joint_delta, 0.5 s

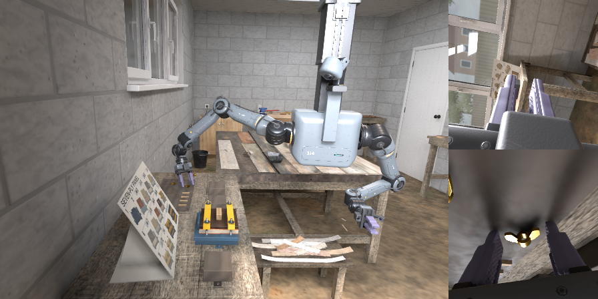R joints 49 124 -116 78 -19 59 22, 1 -728 25, 34 32 -88, -68 73 0, 54. L joints -29 35 -54 127 61 8 -87, 327 172 19, 100 0 -1, -1 -1 -100, 20. Torso joints 319. Base. Camera 1419 -340 597, -96 -12 -24, -13 99 3

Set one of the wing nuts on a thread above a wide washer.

R500500500500500500500475 B500500500
